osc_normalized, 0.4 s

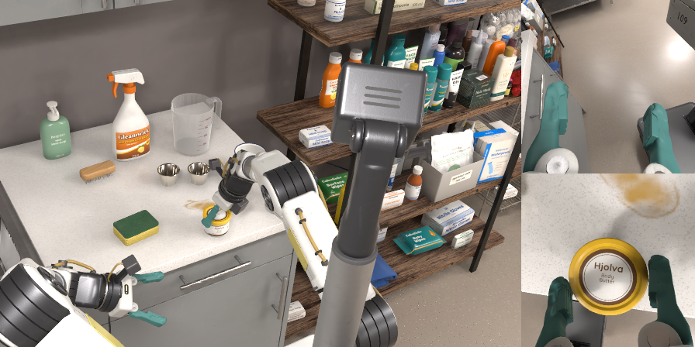R 637 -242 964, 35 14 -93, 35 -94 -1, 72. L 348 57 1083, -16 -88 -44, -85 35 -40, 72. Camera -468 439 2037, 66 -47 -59, -53 -84 9

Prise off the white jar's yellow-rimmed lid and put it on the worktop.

[0.000, 0.002, -0.001, 0.000, 0.000, 0.000, 0.11, 0.000, 0.000, 0.000, 0.000, 0.000, 0.000, -1.00]
